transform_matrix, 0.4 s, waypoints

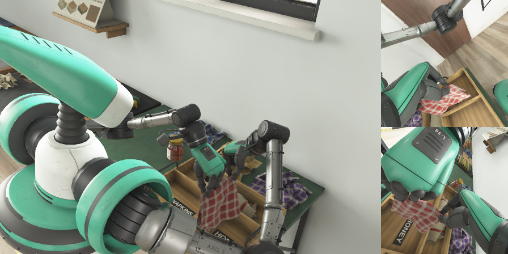R 446 -174 229, 1 -1 -100, 5 100 -1, 0, tips 15 37 125, 17 51 125, 7 45 63, -10 43 56, -22 42 51. L 330 -174 230, 0 0 -100, 0 100 0, 0, tips 15 -39 125, 16 -54 126, 6 -45 63, -10 -43 56, -22 -42 51. Base. Camera -243 -641 888, 62 59 -52, 70 -71 5
right matrix: -0.999 0.047 0.007 0.446 0.047 0.999 -0.006 -0.174 -0.007 -0.005 -1.000 0.229; gripper: 0.000; thumb: 0.015 0.037 0.125; index: 0.017 0.051 0.125; middle: 0.007 0.045 0.063; ring: -0.010 0.043 0.056; little: -0.022 0.042 0.051
left matrix: -1.000 -0.005 -0.002 0.330 -0.005 1.000 -0.001 -0.174 0.002 -0.001 -1.000 0.230; gripper: 0.000; thumb: 0.015 -0.039 0.125; index: 0.016 -0.054 0.126; middle: 0.006 -0.045 0.063; ring: -0.010 -0.043 0.056; little: -0.022 -0.042 0.051
base: 0.000 0.000 0.000

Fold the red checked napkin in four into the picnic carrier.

right matrix: -0.999 0.047 0.005 0.446 0.047 0.999 -0.008 -0.180 -0.006 -0.007 -1.000 0.194; thumb: 0.017 0.058 0.117; index: 0.020 0.031 0.116; little: -0.021 0.042 0.051
left matrix: -1.000 -0.005 -0.001 0.330 -0.005 1.000 -0.005 -0.180 0.001 -0.005 -1.000 0.194; thumb: 0.017 -0.059 0.117; index: 0.020 -0.033 0.118; ring: -0.011 -0.042 0.056; little: -0.021 -0.042 0.051
